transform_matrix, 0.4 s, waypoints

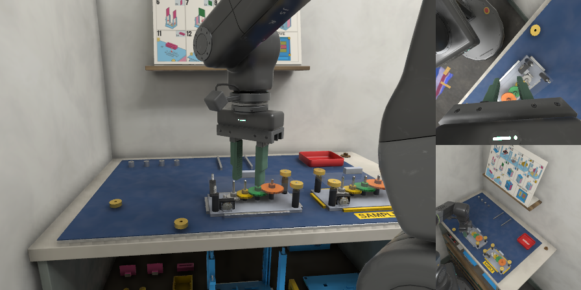R 302 209 895, 1 -1 -100, 38 92 0, 37. Base. Camera -165 143 1074, 94 25 -25, 26 -97 0
matrix: -0.923 0.385 0.006 0.302 0.385 0.923 -0.006 0.209 -0.008 -0.003 -1.000 0.895; gripper: 0.037
base: 0.000 0.000 0.000

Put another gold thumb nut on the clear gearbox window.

matrix: -0.887 -0.462 -0.001 0.255 -0.462 0.887 0.002 0.286 0.000 0.003 -1.000 0.881
